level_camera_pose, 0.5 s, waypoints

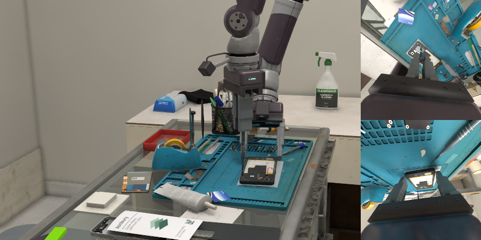R 177 458 1357, -12 80 -59, 98 0 -19, 74. L 122 352 1238, 0 100 0, -31 0 95, 14. Base. Camera 486, -1 26 96, 100 3 0
R544614589488580441598500481074 L530588560500600500469500595014 B500500500

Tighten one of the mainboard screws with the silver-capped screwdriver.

R544615589488580441598500481068 L530587560501600500410501543000
